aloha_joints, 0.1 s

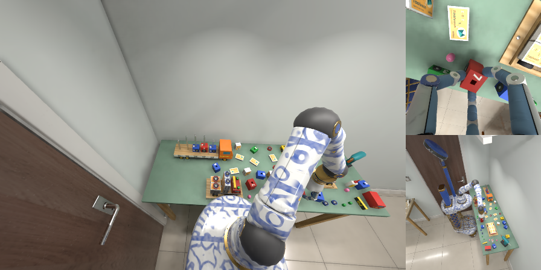R joints 24 48 -39 112 49 38 5, 306 -355 55, 0 -1 -100, -17 -99 1, 40, tips 0 -24 144, 27 12 146, -27 12 146. Torso joints 577. Base. Camera 18 156 799, 66 4 -75, 6 -100 0
[0.418, 0.829, -0.689, 1.950, 0.848, 0.670, 0.089, 0.28, 0.000, -0.024, 0.144, 0.027, 0.012, 0.146, -0.027, 0.012, 0.146, 0.577, 0.000, 0.000, 0.000]

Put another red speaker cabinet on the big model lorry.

[0.408, 0.815, -0.702, 1.954, 0.835, 0.681, 0.099, 0.18, 0.000, -0.020, 0.142, 0.012, 0.006, 0.140, -0.012, 0.007, 0.140, 0.577, 0.000, 0.000, 0.000]
